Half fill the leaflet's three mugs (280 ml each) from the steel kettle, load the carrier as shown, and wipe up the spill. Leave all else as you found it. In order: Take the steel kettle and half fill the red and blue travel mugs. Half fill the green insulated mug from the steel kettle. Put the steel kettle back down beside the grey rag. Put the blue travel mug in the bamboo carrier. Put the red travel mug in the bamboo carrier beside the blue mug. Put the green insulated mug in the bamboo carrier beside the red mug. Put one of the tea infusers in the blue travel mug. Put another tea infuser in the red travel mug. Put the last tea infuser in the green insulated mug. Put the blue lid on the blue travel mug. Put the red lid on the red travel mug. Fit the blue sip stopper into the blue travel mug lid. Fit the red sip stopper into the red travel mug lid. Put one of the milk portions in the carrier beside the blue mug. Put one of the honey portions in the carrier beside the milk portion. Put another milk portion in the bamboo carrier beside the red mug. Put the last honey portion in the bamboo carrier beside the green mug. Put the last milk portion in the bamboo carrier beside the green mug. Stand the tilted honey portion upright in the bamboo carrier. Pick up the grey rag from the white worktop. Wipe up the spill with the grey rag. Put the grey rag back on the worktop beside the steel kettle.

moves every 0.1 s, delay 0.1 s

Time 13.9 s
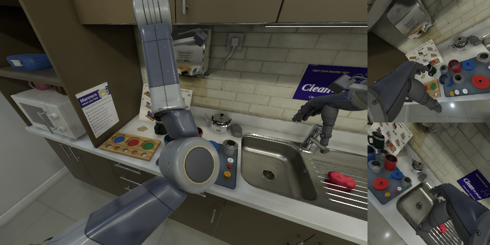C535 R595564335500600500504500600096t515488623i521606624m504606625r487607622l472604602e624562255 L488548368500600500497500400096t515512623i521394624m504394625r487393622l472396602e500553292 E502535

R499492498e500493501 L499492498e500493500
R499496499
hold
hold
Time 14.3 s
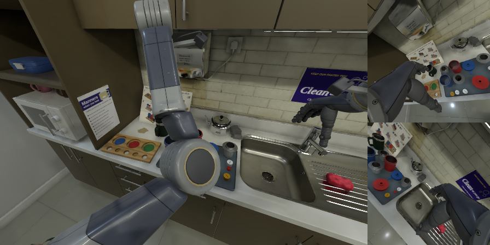C535 R595565335500600500504500600096t515488623i521606624m504606625r487607622l472604602e624562255 L488548368500600500496500400096t515512623i521394624m504394625r487393622l472396602e500553292 E502535

hold
hold
hold
R498499499501499500500
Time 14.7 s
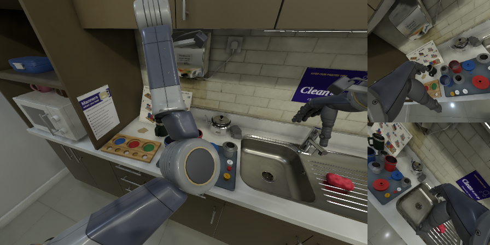C535 R595565335500600500504500600096t515488623i521606624m504606625r487607622l472604602e624561255 L488548368500600500496500400096t515512623i521394624m504394625r487393622l472396602e500553292 E502535

R497500501502498501500
R496501503504498501500e499512505 Le499501501
R495502505505497502500e498517507
R495502507506496502500e497520508
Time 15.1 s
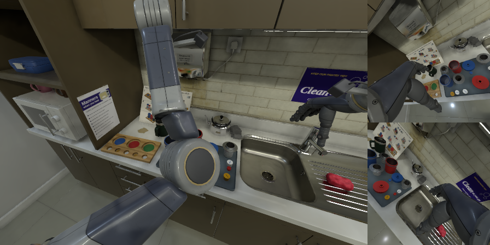C535 R594565336498600504501496600096t515488623i521606624m504606625r487607622l472604602e624564255 L488548368500600500496500400096t515512623i521394624m504394625r487393622l472396602e500553292 E502535

R495503507508495502500e496526507
R494503508509495503500e494530509
R495504509510495504500e492535508
R496505509511496504500e489537508
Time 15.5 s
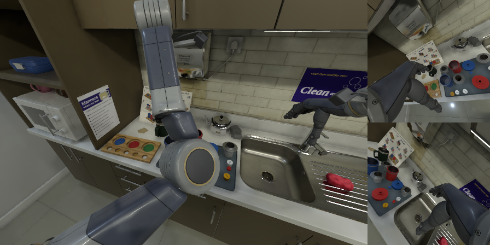C535 R592568341492598518493482598096t515488623i521606624m504606625r487607622l472604602e621579259 L488548368500600500496500400096t515512623i521394624m504394625r487393622l472396602e500553292 E502535

R497506509512497504500e486540508
R499507508513498504500e482542507
R500509507513499504500e478544506
R503512506512501504500e475543504
